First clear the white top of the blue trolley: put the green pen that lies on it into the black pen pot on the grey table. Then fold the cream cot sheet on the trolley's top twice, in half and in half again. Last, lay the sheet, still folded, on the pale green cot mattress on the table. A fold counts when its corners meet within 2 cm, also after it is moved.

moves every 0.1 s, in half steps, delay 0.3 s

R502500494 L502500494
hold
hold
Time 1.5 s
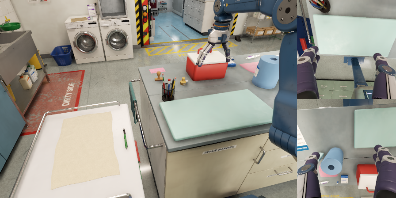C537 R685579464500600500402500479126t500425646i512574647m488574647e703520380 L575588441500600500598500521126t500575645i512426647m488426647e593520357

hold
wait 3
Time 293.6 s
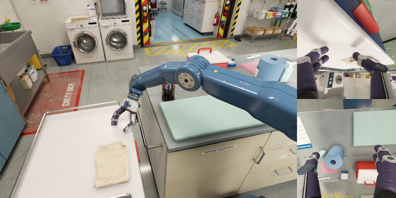C537 R685564464500600500402500479126t500425646i512574647m488574647e703504379 L462654400461577449579499438057t500523645i512450647m488449646e537569374

hold
L499486472509490499500
L493478459520480496500
L487474451527476494500
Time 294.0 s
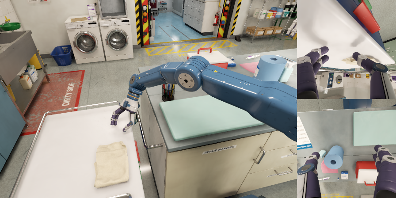C537 R685564464500600500402500479126t500425646i512574647m488574647e703504379 L462653400461577449579499438057t500523645i512450647m488449646e537570374

L486474449530474493500
L487474451530472493500
L489474452529472495500
L489476452529472495500
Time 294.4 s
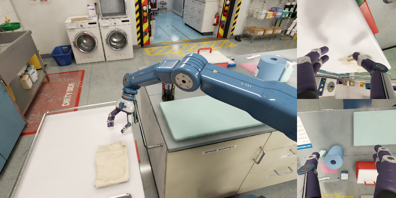C537 R685564464500600500402500479126t500425646i512574647m488574647e703504379 L459651395470586458586505450057t500523645i512450647m488449646e532565368

L490478448527472494500
L492486442526470492500
L495494439523470489500
L497498435521468488500
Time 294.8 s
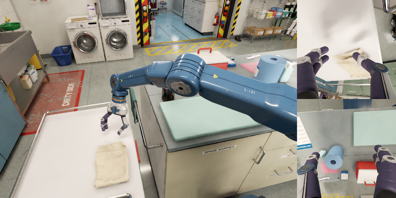C537 R685564464500600500402500479126t500425646i512574647m488574647e703504379 L456647388481595473595510470057t500523645i512450647m488449646e526560354

L500500439518470489500
L505508449513476492500
L507512462508486494500
L508506475503492497500
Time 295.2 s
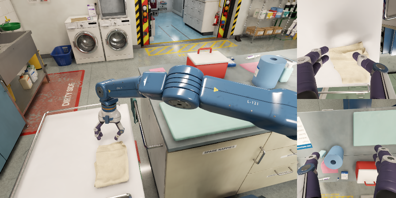C537 R685564464500600500402500479126t500425646i512574647m488574647e703504379 L453648377495599489600505496057t500523645i512450647m488449646e521563336

hold
hold
hold
hold
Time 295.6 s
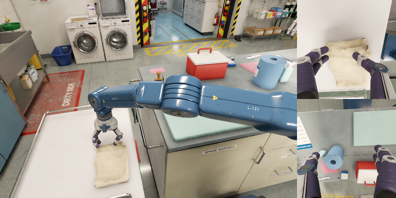C537 R685564464500600500402500479126t500425646i512574647m488574647e703504379 L452651374499600493600502503057t500523645i512450647m488449646e520565334

hold
L513492487
hold
L513492487
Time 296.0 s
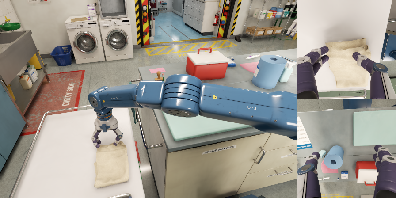C537 R685564464500600500402500479126t500425646i512574647m488574647e703504379 L453651374498600493600502503057t500523645i512450647m488449646e520565335

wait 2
L511492487
Lt500489500i500518500m500495501
Lm500496501
Li500517499m500496501
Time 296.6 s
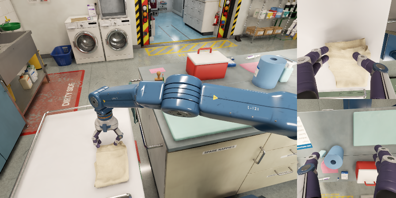C537 R685564464500600500402500479126t500425646i512574647m488574647e703504379 L453651374498600493600502503057t500523645i512450647m488449646e520565334

Lm500496501
Li500503500m500496501
Lm500496501
Lm500495500
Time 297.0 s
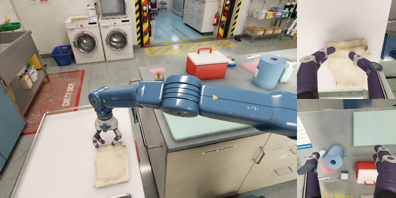C537 R685564464500600500402500479126t500425646i512574647m488574647e703504379 L453651374498600493600502503040t500513645i512467647m488444647e520565335

Lm500495500
Lm500494500
Lm500494500
Lm500494499
Lm500494499
Lm500494499
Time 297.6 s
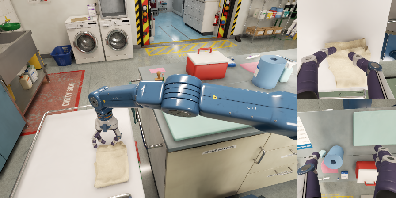C537 R685564464500600500402500479126t500425646i512574647m488574647e703504379 L453651374498600493600502503043t500512645i512468647m488436648e520565335

L513498487497500501500
L513508487495500503500
L513514487495500503500
L513512487
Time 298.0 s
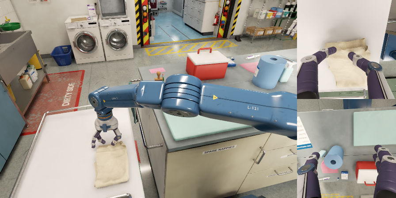C537 R685564464500600500402500479126t500425646i512574647m488574647e703504379 L453651374498600493600502503047t500512645i512468647m488427647e520565335

L511508487498498499500
L511504487
L513502487
L513496487499500502500
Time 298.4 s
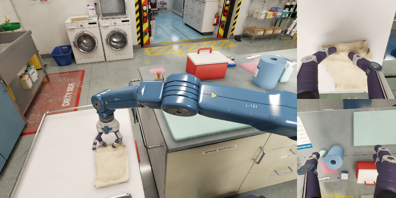C537 R685564464500600500402500479126t500425646i512574647m488574647e703504379 L453655374497599490600503502048t500512645i512468647m488426647e521566337

hold
hold
Lt500512501
Lt500513501
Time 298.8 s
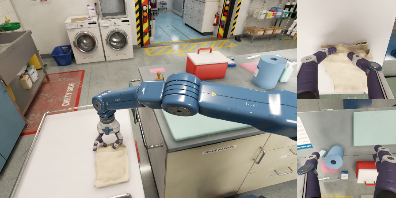C537 R685564464500600500402500479126t500425646i512574647m488574647e703504379 L454656374497599489600503502046t500511645i512468647m488426647e521567338

hold
hold
hold
hold
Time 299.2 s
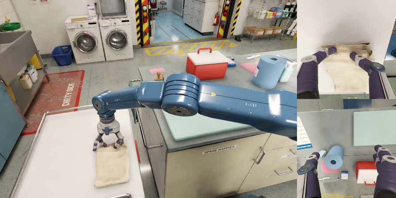C537 R685564464500600500402500479126t500425646i512574647m488574647e703504379 L454656374497599489600503502053t500518644i512469647m488426647e521567338

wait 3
L509494486492498497500
L510494489485498493500
L512496496489500494500
hold
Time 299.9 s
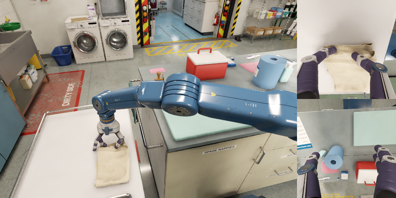C537 R685564464500600500402500479126t500425646i512574647m488574647e703504379 L454656374498599489600502503056t500521645i512469647m488426647e521567338

hold
hold
Lt500511500
hold
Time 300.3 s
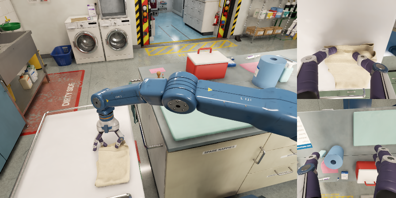C537 R685564464500600500402500479126t500425646i512574647m488574647e703504379 L454656374501599483600499502058t500523645i512469646m488426647e522571347

hold
hold
hold
hold
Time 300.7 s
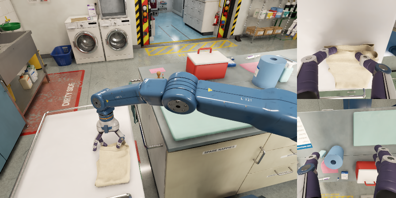C537 R685564464500600500402500479126t500425646i512574647m488574647e703504379 L454656374501599483600499502066t500531645i512470646m488426647e522571347

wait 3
Lt500514501
hold
Lt500512500
hold
hold
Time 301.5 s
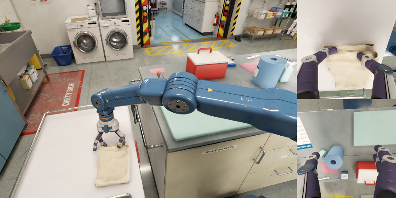C537 R685564464500600500402500479126t500425646i512574647m488574647e703504379 L454656374501599483600499502070t500535645i512470646m488426647e522571347

hold
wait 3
L511488485
L511480485
L511472485
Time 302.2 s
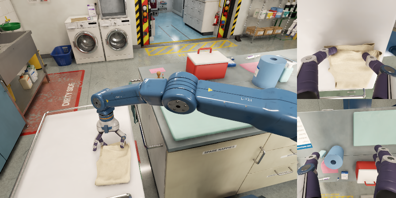C537 R685564464500600500402500479126t500425646i512574647m488574647e703504379 L454656374501599483600499502082t500547645i512470646m488426647e522571347

L513470486
L513476487
hold
hold
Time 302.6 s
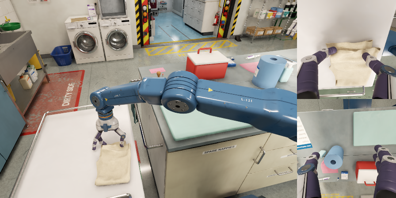C537 R685564464500600500402500479126t500425646i512574647m488574647e703504379 L453654374501599483600499503082t500547645i512469647m488426647e522569345

hold
hold
hold
hold
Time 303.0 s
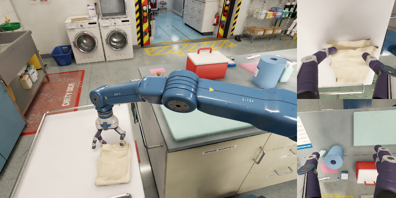C537 R685564464500600500402500479126t500425646i512574647m488574647e703504379 L453652374501599483600499503082t500547645i512469647m488426647e522568345

L511476485501488504500t500496500i500494500m500506500
L510462482503476510500m500512500
L507456479505472510500
L506460475504474508500t500494500m500510499
L508474477501482504500m500510499
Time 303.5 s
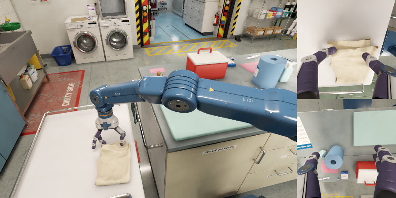C537 R685564464500600500402500479126t500425646i512574647m488574647e703504379 L453651374501599483600500506081t500546645i512468647m488427647e522567343

Lm500511500
Lm500512500
Lm500512500
Lm500512500
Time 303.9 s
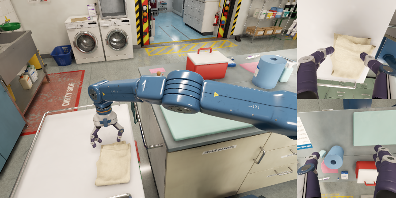C537 R685564464500600500402500479126t500425646i512574647m488574647e703504379 L453644372498599486597505523069t500539645i512463647m488443647e521563336

Lm500506500
L513492487502500501500t500493499i500506499m500502500
L515494492504504501500t500490500i500511500m500509500
L520496496506508500500t500488500i500512500m500512500
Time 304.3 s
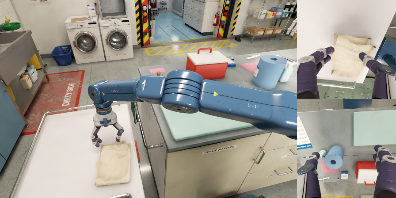C537 R685564464500600500402500479126t500425646i512574647m488574647e703504379 L453645372498599485597505523061t500539645i512463647m488457647e521563336

L524498498507508498500t500489500i500512500m500512500
L526498498507508498500t500488500i500512500m500512500
L527500496506510500500t500495500i500505500m500512500
L524498498508510501500t500496500i500505500m500512500
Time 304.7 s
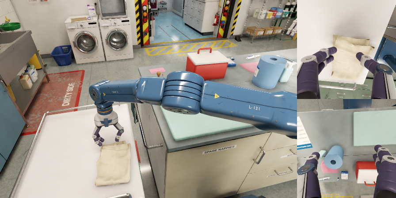C537 R685564464500600500402500479126t500425646i512574647m488574647e703504379 L454645374497599488598505520045t500530645i512471647m488464647e521563334

L524498498509508499500t500495499i500504499m500504499
L525498496507508498500t500485495i500512496m500508497
L525498494506508500500t500497499i500503499m500503499
L525498496506508500500t500492497i500507498m500510498
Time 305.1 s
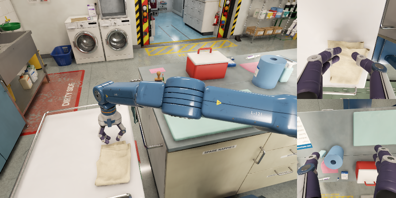C537 R685564464500600500402500479126t500425646i512574647m488574647e703504379 L456647377497600493599504513025t500521645i512481647m488477647e520563329

L522500493505506497500t500504502i500497502m500498501
L521500488504504499500t500505503i500496502m500500502
L518500485502502501500
L516500484m500500501
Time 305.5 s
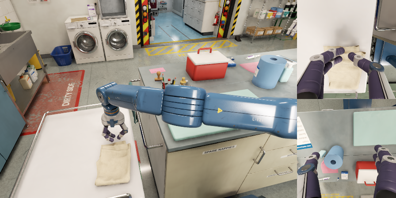C537 R685564464500600500402500479126t500425646i512574647m488574647e703504379 L460648380498600499600502506008t500512643i512488644m488485645e520565325

L515500482t500502500
L516498484i500499500
hold
L513492481
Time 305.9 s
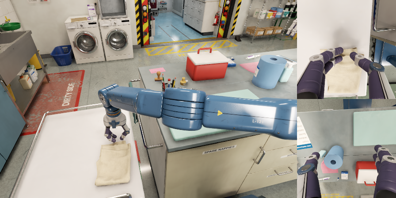C537 R685564464500600500402500479126t500425646i512574647m488574647e703504379 L461650380498600500600502505016t500517646i512484646m488483647e520566324

hold
hold
hold
L512500483502500501500
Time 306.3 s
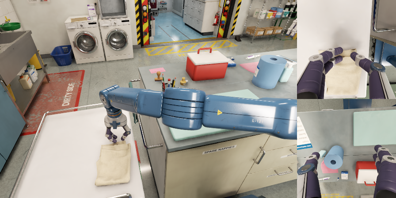C537 R685564464500600500402500479126t500425646i512574647m488574647e703504379 L461651381498600500600502505017t500518645i512483646m488483647e520566324

L513510481
L511512480
L511506480
L513502481
L513502481
